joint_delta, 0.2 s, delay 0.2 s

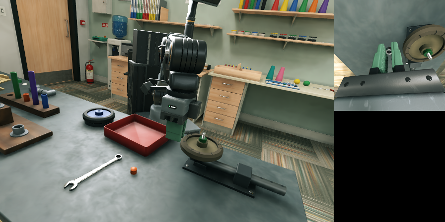R joints 22 33 60 0 87 -64, 559 -205 143, 0 0 -100, -66 75 0, 12. Torso joints 286. Base. Camera 905 -418 366, -82 43 -38, 42 90 11

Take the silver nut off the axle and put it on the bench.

R529554546494396833488 B500500500
